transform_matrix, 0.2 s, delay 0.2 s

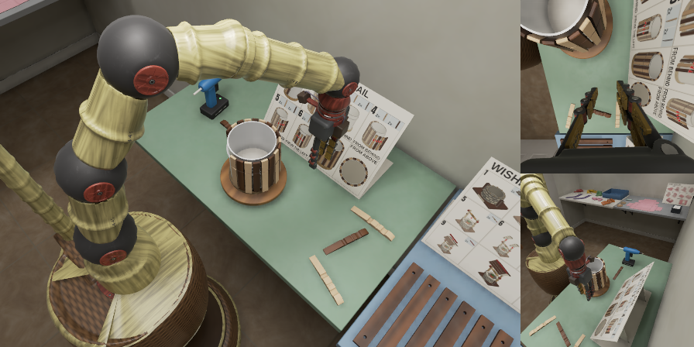R 559 -180 195, -1 1 -100, 100 3 -1, 40. Base. Camera 23 -472 1001, 40 38 -83, 69 -72 0
matrix: -0.027 1.000 -0.007 0.559 1.000 0.027 0.010 -0.180 0.010 -0.006 -1.000 0.195; gripper: 0.040
base: 0.000 0.000 0.000

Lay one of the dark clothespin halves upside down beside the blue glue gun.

matrix: 0.710 0.704 -0.009 0.564 0.704 -0.710 0.002 -0.263 -0.005 -0.008 -1.000 0.147
